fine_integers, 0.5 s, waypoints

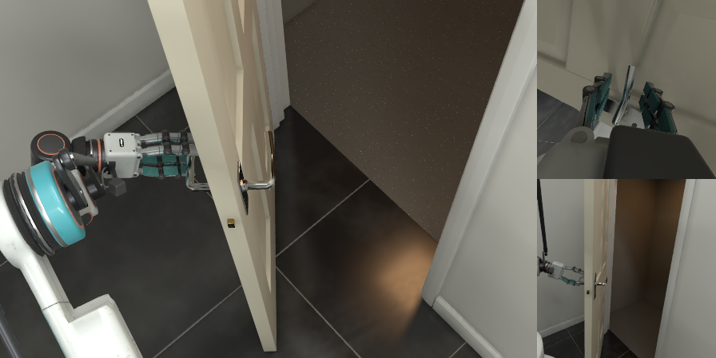R 648 105 1024, 24 -91 -34, 12 -32 94, 60. Camera -7 -197 2212, 45 10 -88, 8 -99 -8
64811,10526,102405,19025,2755,1545,6036

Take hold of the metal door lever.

65088,9493,102114,19022,2763,1547,17
